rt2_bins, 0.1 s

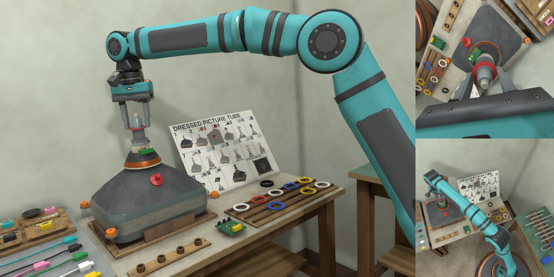R 720 459 310, 1 -1 -100, 52 86 0, 52. Camera -206 680 433, 88 -43 -20, -45 -89 -10

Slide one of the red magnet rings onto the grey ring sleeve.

0 128 128 125 128 128 128 158
